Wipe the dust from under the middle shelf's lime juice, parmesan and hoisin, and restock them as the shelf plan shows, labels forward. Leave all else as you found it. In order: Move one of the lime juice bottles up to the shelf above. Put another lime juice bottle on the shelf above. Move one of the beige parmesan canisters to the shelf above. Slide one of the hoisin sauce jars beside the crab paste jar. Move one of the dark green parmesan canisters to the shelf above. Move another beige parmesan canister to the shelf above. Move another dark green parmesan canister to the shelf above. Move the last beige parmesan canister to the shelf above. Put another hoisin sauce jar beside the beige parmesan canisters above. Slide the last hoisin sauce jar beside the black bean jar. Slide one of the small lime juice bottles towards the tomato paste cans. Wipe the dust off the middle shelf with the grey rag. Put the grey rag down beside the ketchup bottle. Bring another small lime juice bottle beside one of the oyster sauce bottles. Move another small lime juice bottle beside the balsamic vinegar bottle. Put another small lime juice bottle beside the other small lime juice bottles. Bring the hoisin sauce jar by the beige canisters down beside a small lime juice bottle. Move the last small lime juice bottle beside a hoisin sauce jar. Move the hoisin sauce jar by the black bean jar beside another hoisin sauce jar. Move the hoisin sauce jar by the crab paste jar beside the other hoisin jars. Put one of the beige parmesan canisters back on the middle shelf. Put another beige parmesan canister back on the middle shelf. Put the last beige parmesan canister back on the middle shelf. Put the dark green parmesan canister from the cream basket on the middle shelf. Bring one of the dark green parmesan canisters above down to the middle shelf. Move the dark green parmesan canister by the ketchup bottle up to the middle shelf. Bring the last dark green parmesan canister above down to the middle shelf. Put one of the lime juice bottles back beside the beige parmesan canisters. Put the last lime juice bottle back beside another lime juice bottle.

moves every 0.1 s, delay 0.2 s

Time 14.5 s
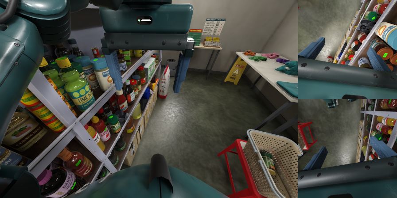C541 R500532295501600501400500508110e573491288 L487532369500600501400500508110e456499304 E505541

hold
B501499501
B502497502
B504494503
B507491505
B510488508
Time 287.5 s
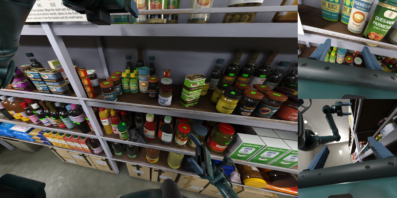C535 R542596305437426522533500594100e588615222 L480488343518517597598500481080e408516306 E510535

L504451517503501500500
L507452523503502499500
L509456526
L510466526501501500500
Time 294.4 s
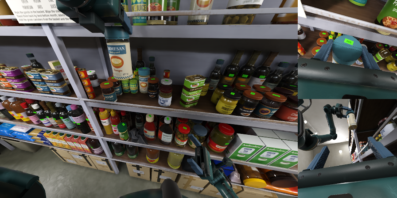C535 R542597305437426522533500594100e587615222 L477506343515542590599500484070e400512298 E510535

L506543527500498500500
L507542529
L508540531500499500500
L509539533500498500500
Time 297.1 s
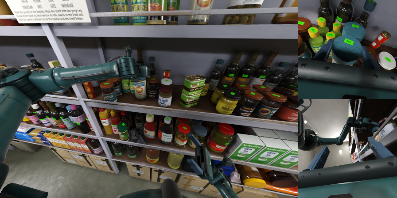C535 R542597305437426522533500594100e587615222 L487552384509542590600499491070e410535313 E510535

L500502500
hold
hold
hold
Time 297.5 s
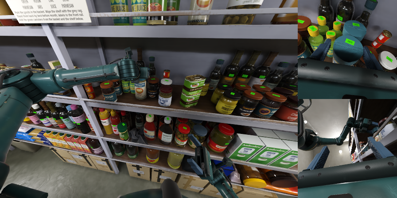C535 R542597305437426522533500594100e587615222 L487552384508542590600499491089e411535313 E510535

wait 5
L500501500
hold
hold
hold
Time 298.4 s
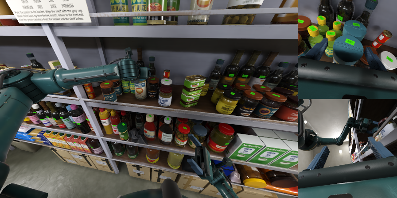C535 R542597305437426522533500594100e587615222 L487553384508542590600499491094e411535313 E510535

L500494493
L500488485501501500500
L502484480
L504481477501501500500
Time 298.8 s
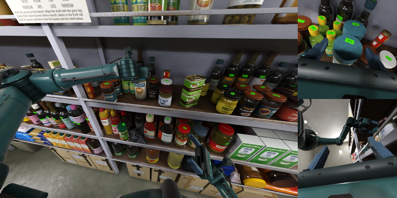C535 R542597305437426522533500594100e587615222 L487550381509541591600499491094e410534312 E510535

L508477475502501500500
L511474473
L514470470501501500500
L517466468502502500500
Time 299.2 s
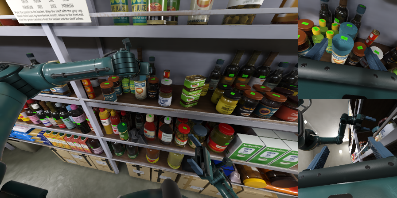C535 R542597305437426522533500594100e587615222 L490540370510539591599499489094e411529312 E510535

L518465468502502500500
L518465470e519473499
L519464471502502500500
L520463471502502500500
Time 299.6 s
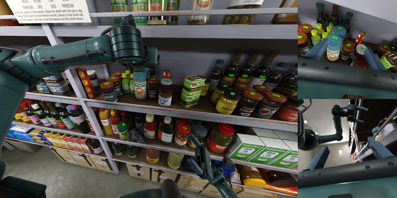C535 R542597305437426522533500594100e587615222 L498525356512537592599499487094e418519312 E510535

L520464472502502500500
L520463474502501500500
L520463477502501500500
L520465480502502500500e518468484
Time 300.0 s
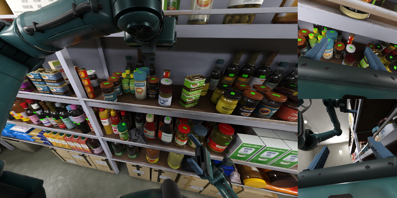C535 R542596305437426522533500594100e587615222 L507508343515534593599500484094e428507310 E510535

L518469486502501500500e514470483
L516473491502501500500
L517476497502501500500
L517476501502501499500
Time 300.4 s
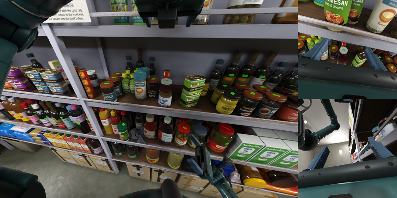C535 R542597305437426522533500594100e587615222 L515494337516532593598500483094e436496305 E510535

L518476504502501499500
L519476509502500500500
L523475517503500500500
L528473524503501499500
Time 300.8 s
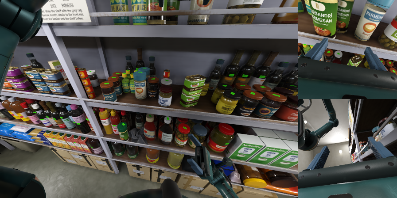C535 R542597305437426522533500594100e587615222 L523483338517529594598500482094e445492302 E510535

L528474530503501499500
L526477532503501499500
L520482528503500499500
L514488522503500500500
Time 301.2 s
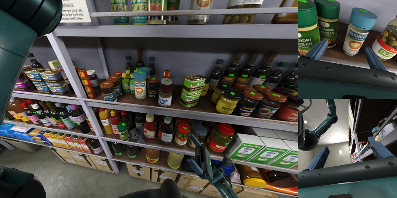C535 R542597305437426522533500594100e587615222 L535472351518526595598500481094e457490299 E510535

L507494512
L502498504
hold
hold
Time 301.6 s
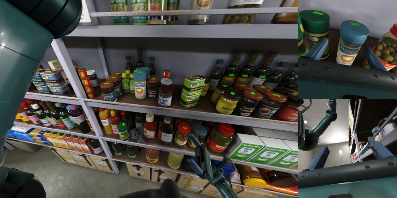C535 R542597305437426522533500594100e587615222 L538469357518523596598501482094e463491298 E510535

L504497506500500499500
L508494513501500499500
L510492518501500499500
L510490520501500499500
L507491518502500499500
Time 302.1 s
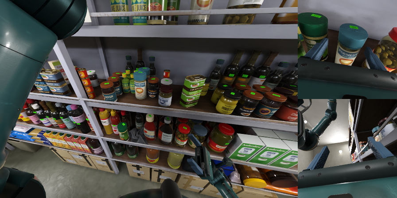C535 R542597305437426522533500594100e587615222 L541467360518522596598500482094e468491297 E510535

L505493514
L502496508
hold
L500500500
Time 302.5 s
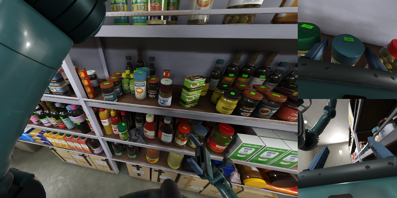C535 R542597305437426522533500594100e587615222 L543464368518521596598499482094e474493295 E510535

L500500500
hold
L500500500500500500460
L500500500500500500460
L500500500500500500460
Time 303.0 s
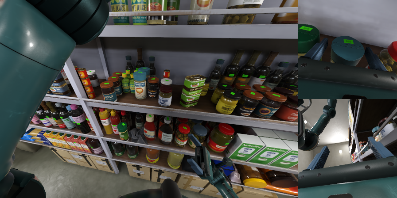C535 R542597305437426522533500594100e587615222 L543463368518521596598499482094e474493295 E510535

L500500500500500500460
L500500500500500500460
L500500500500500500490
L500499500500500500490
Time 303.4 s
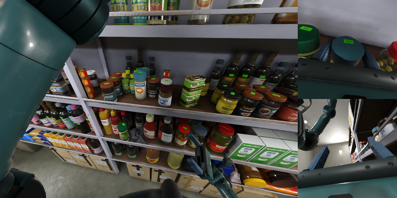C535 R542597305437426522533500594100e587615222 L543463368518521596598499482071e474493295 E510535

L501492500500500500490
L501484500
L500487499
L499494498
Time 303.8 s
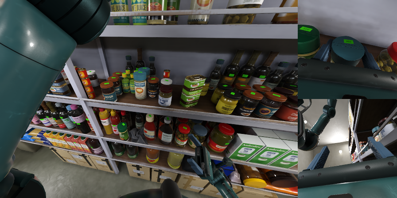C535 R542597305437426522533500594100e587615222 L544460368518521596598499482070e477492292 E510535

hold
hold
hold
hold
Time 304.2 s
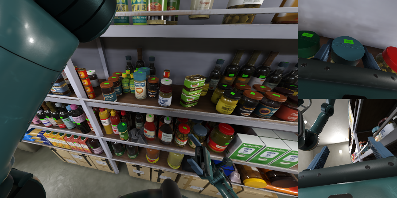C535 R542597305437426522533500594100e587615222 L543459368518521596598499482070e477491292 E510535

hold
L496496493
L491492486
L485488478
L482486473500501500500
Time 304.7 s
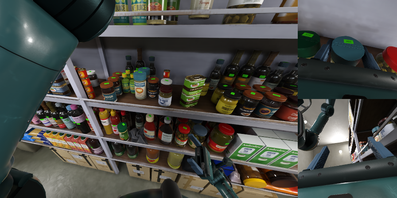C535 R542597305437426522533500594100e587615222 L542457365518521596598499482070e474490292 E510535

L483486472
L484489474
L484491471
L481494468
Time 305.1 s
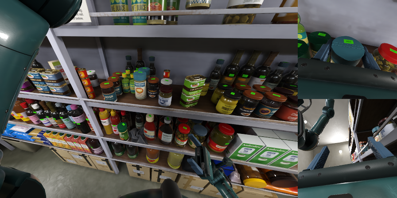C535 R542597305437426522533500594100e588615222 L535453355519521596598499481070e465486292 E510535

L479498466
L478502467
L481508474500500501500e475496500
L483513480
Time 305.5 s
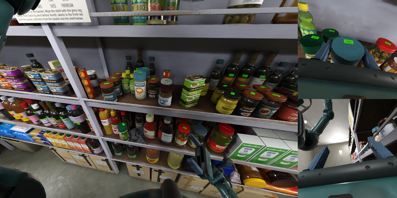C535 R542597305437426522533500594100e587615222 L527451340519520596598499481070e454483292 E510535

L483519485
L483525488
L481535493
L479543496499499500500
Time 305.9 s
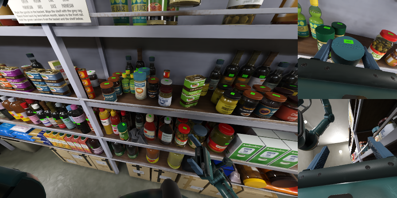C535 R542597305437426522533500594100e587615222 L519458332519520596598500481070e444484294 E510535

L480547501e473517513
L481547505e470513506
L483546509e473513505
L484543510
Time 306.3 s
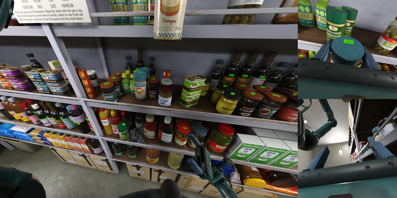C535 R542597305437426522533500594100e587615222 L510477331519520596598499481070e431491300 E510535

L487536511
L490531511500499501500
L490530512
L489531515
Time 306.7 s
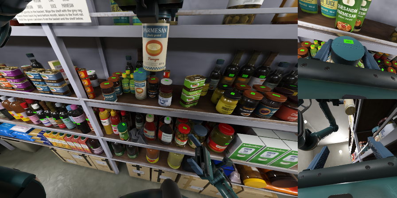C535 R542597305437426522533500594100e587615222 L504495335518520596598500481070e423499303 E510535

L488535520
L487539524
L486541527499500500500
L486541528
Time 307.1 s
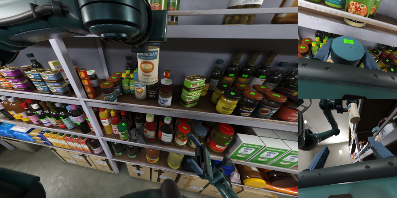C535 R542597305437426522533500594100e587615222 L499510343518520596598500482070e416509307 E510535

L486541529
L486540529
L485538526500499500500
L486536522
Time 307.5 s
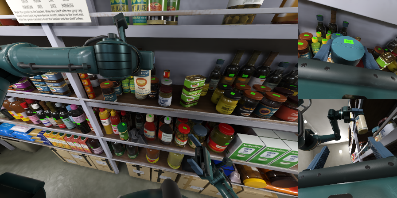C535 R542597305437426522533500594100e587615222 L493529356518521596598500482070e407522308 E510535

L489529515
L492521509
L496511504
hold
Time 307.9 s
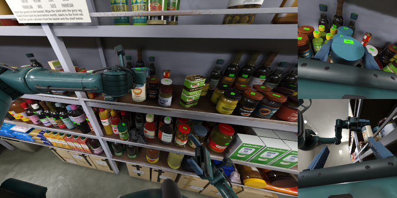C535 R542597305437426522533500594100e587615222 L487544365517521596598500482070e403531308 E510535

hold
hold
hold
L498504501
L497510503
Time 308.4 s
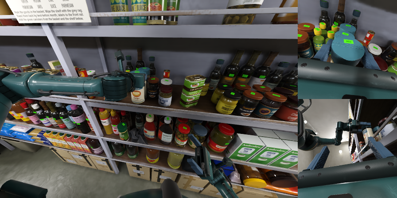C535 R542597305437426522533500594100e587615222 L486546366517521596598500483070e402531308 E510535

L496513504501500499500
L495513504
L496511502
L499508500
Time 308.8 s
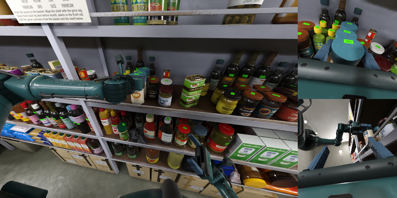C535 R542597305437426522533500594100e587615222 L485550367517520596598500483070e401535307 E510535

L501504499
L501501499500501500524
hold
hold
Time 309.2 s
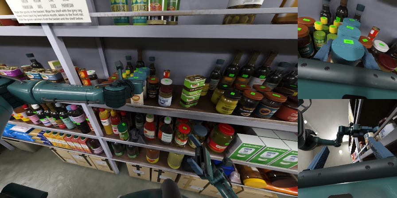C535 R542597305437426522533500594100e587615222 L484553367517520596598500482071e401536307 E510535

hold
hold
hold
hold
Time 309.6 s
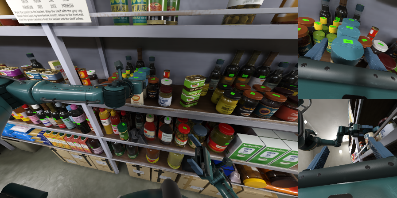C535 R542597305437426522533500594100e587615222 L485553367518520596598500482094e400536307 E510535

hold
L499505493500499500500
L498511485501498500500
L500514480503498499500
L501516478503498499500
L503518477503498500500
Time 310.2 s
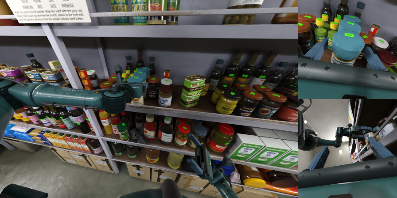C535 R542597305437426522533500594100e587615222 L484557362516518597599499484094e401539308 E510535

L504520475504499500500
L505525472505500499500
L505530471504500499500
L503530476503501500500e512519506
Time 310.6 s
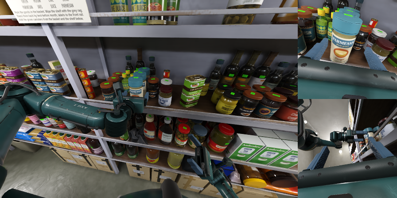C535 R542597305437426522533500594100e587615222 L486566350515512598599499485094e406546311 E510535

L501527483502503500500
L498529486501504500500
L494533486499506500497
L490538484497509501500
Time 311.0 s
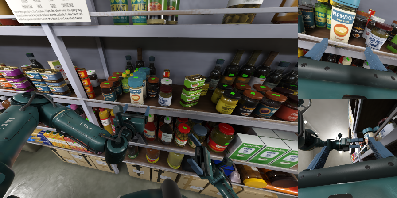C535 R542596305437426522533500594100e587615222 L486579341519508598598500481094e408554311 E510535

L486541482496512501500
L483541480494515502500e457510463
L481539479493516503500e452507454
L480534479494515503500e457500454
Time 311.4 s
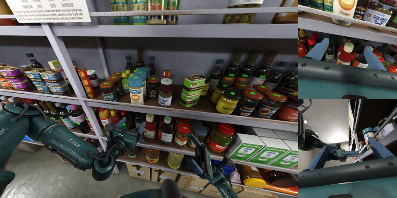C535 R542597305437426522533500594100e587615222 L481597333535515592593500464091e395559301 E510535

L482529480494514503500e465496456
L486521484495511502500e475495464
L490513489497508502500e484495475
L495507495e492498487
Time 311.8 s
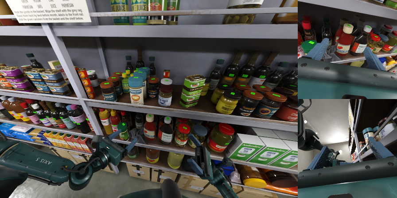C535 R542597305437426522533500594100e587615222 L473610324552524582584500446091e380559282 E510535

L499502499499501500500
hold
hold
hold
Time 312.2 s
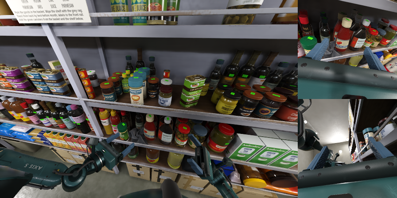C535 R542597305437426522533500594100e587615222 L472612323555526579582500443091e377558279 E510535

B499500503
B498501509
B496501517
B494502524
B492502530
